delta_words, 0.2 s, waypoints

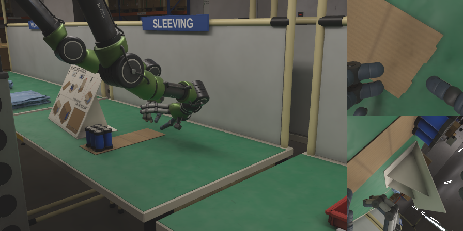R -89 385 1398, -89 32 34, -46 -68 -57, 126, tips 0 -75 146, 12 74 146, -12 74 146. L -105 441 1538, -14 95 -27, 43 30 85, 45, tips 0 32 130, 12 -30 131, -12 -30 131. Base. Camera 485, -1 26 97, 100 3 0

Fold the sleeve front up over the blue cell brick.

R right 4 down 28 near 8 tipaway 4 cw 8 tipleft 7 close 1t500500500i500499500m500499500 L right 8 down 38 near 18 tipaway 2 cw 3 tipright 1 open 1t500500500i500500500m500500500 B500500500
